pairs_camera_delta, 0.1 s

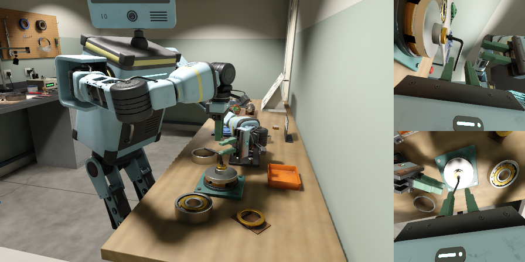R 75 16 919, -1 96 29, -26 28 -92, 26. L 95 63 995, -78 18 -60, 0 -95 -30, 26. Base. Camera 478, 0 -96 -30

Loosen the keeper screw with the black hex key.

R: position x=+0 y=+0 z=+0 rotation rx=+0.0 ry=+0.1 rz=-0.1 | L: position x=-20 y=+5 z=-15 rotation rx=+0.0 ry=-0.1 rz=-0.1 | base forward=+0 left=+0 turn_left=+0.0
